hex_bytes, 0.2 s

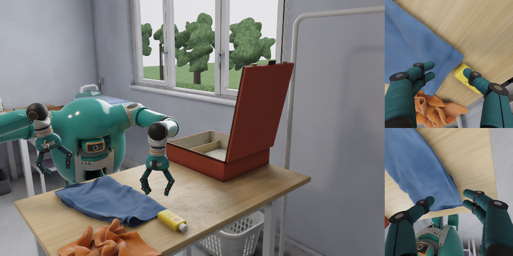R -530 454 1168, 15 98 14, -92 19 -35, 55, tips 0 -37 145, 12 35 147, -12 35 147. L -141 534 1125, -5 100 -4, 97 4 -23, 55, tips 0 37 145, 12 -36 147, -12 -35 146. Base. Camera 624, 0 25 97, 100 1 0

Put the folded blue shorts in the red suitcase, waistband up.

80080080080080080090580080080080080080080080080082983E8508438386CF903800800800800800800800800800800800800
